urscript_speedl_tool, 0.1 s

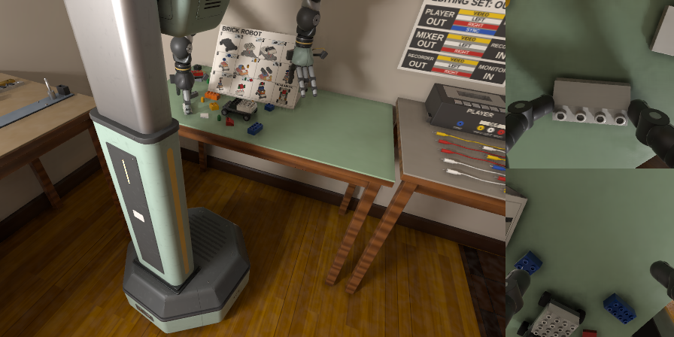R 195 409 1020, 0 100 0, 30 0 -95, 100, tips 0 -59 145, 23 103 129, 0 58 147, -23 103 129. L -238 535 1054, 0 100 3, 30 3 -95, 58, tips 0 40 145, 23 -97 134, 0 -36 146, -23 -100 132. Base. Camera 1299, 4 63 78, 100 -7 0

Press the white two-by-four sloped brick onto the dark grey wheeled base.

speedl(in_tool([0.000, 0.000, 0.000, 0.00, 0.00, 0.00]), a=5) # right
rq_move(53) # right
set_thumb([0.000, 0.000, 0.000]) # right
set_index([0.000, 0.000, 0.000]) # right
set_middle([0.000, 0.000, 0.000]) # right
set_ring([0.000, 0.000, 0.000]) # right
speedl(in_tool([0.010, 0.000, -0.090, -0.01, -0.01, -0.17]), a=5) # left
rq_move(170) # left
set_thumb([0.000, 0.000, 0.000]) # left
set_index([0.000, 0.020, 0.019]) # left
set_middle([0.000, 0.000, 0.000]) # left
set_ring([0.000, 0.025, 0.020]) # left
set_base([0.000, 0.000, 0.00])
